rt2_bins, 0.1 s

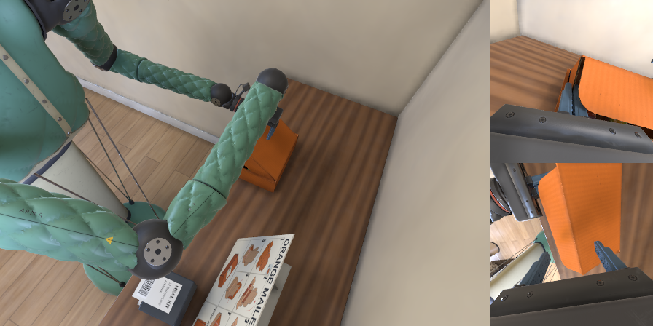R 525 421 1058, -14 -1 -99, 99 4 -14, 85. L 520 549 964, 96 8 -26, 10 -99 7, 2. Base. Camera 748 -139 1801, -22 48 -85, 88 47 3

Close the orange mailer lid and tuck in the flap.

0 128 128 127 127 129 129 59 128 128 128 128 128 128 255 128 128 128
